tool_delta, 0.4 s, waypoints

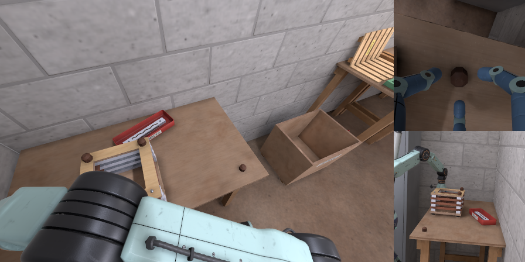R -436 639 43, 0 100 0, -99 0 -11, 57, tips 0 -36 147, 32 18 147, -32 19 147. Base. Head -13 53. Camera 681, 0 80 61, 100 0 0

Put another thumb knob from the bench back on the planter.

R500500522500500500468t500517500i485491500m515491500 B500500500
